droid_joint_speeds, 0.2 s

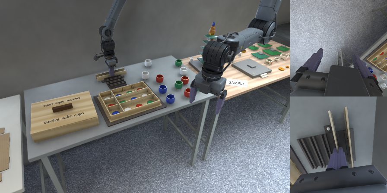R joints 1 49 -46 52 -34 -12 -91, 223 -526 34, 0 0 -100, -43 -90 0, 3. L joints -3 1 -8 101 7 -98 2, 415 207 268, 0 0 -100, 0 -100 0, 94. Torso joints 753. Base. Camera 1028 411 770, -62 -50 -61, -62 78 0

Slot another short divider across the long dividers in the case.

[-0.18, 0.27, 0.10, 0.50, -0.08, -0.13, 0.23, 1.00, 0.00, 0.00, 0.00, 0.00, 0.00, 0.00, 0.00, 0.00, 0.000, 0.000, 0.000, 0.00]
